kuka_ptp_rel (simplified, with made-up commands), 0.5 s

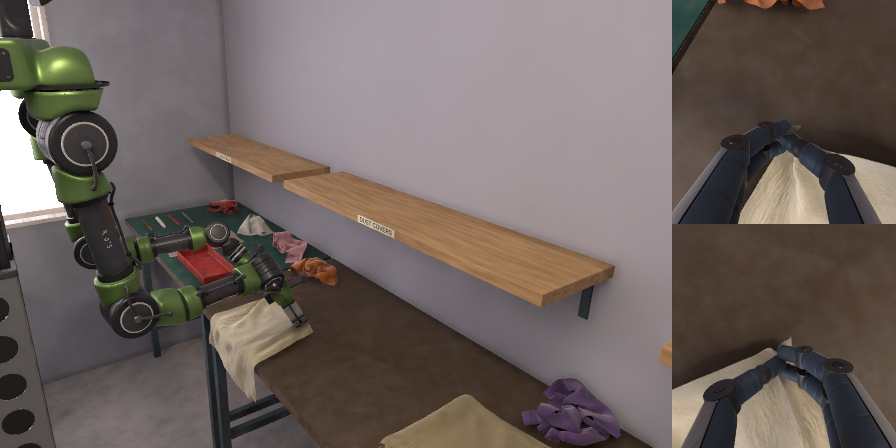R joints -5 2 93 34 -60 91, 587 -144 850, 46 -12 -88, -26 -97 0, 0, tips 0 -6 142, 12 2 144, -12 2 145. L joints -11 3 92 30 -56 97, 588 105 851, 46 12 -88, 26 -97 0, 0, tips 0 3 144, 12 -1 147, -12 -3 146. Torso joints 688. Base. Camera -68 -1307 1607, 52 78 -33, 83 -56 0

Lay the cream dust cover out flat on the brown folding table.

R: PTP_REL {A1 -0.14, A2 -1.16, A3 1.93, A4 -0.23, A5 -0.20, A6 0.33}
L: PTP_REL {A1 -0.16, A2 -1.16, A3 1.94, A4 -0.28, A5 -0.21, A6 0.36}
SET_base({forward 87.5, left -8.3, turn_left -0.01})
